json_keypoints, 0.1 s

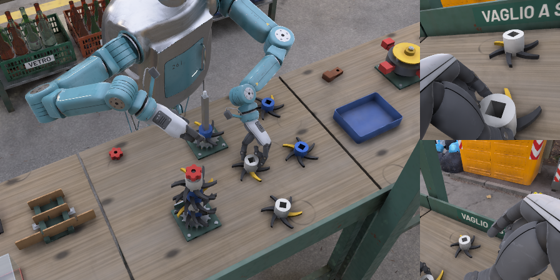R 515 -323 334, 11 63 -76, 98 -18 0, 38, tips 15 10 125, 15 83 125, 6 43 74. L 575 -112 40, 11 -49 -87, -98 -21 0, 28, tips 15 -16 124, 15 -74 125, 6 -44 73. Base. Camera 1091 -883 1274, -43 47 -77, 74 67 0
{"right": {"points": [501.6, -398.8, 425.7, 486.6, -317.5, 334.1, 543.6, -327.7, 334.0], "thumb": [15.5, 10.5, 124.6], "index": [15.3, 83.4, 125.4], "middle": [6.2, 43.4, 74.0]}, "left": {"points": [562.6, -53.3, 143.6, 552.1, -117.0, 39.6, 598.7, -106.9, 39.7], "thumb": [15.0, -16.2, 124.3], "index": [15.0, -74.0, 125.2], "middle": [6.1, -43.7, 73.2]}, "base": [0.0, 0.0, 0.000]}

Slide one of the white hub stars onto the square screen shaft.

{"right": {"points": [501.5, -398.8, 425.8, 486.4, -317.5, 334.1, 543.7, -327.8, 334.0], "thumb": [15.4, 10.2, 124.3], "index": [15.3, 83.8, 125.3], "middle": [6.2, 43.4, 74.2]}, "left": {"points": [562.6, -53.2, 145.6, 559.8, -115.3, 41.7, 591.1, -108.5, 41.7], "thumb": [15.9, -36.6, 120.4], "index": [17.0, -56.0, 121.2], "middle": [6.1, -43.7, 70.2]}}
